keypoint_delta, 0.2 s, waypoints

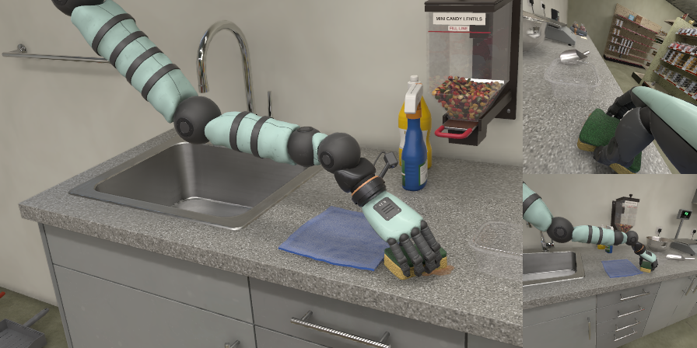R 225 621 1069, 32 95 4, 42 -10 -90, 47, tips 16 11 125, 23 73 126, 5 73 126, -13 68 122, -32 68 110. Base. Camera 1551, -4 38 93, 100 10 0

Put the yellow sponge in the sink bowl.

R506501483507498486493501515t499507500i500496500m500499498r500499499l500500500 B500500500
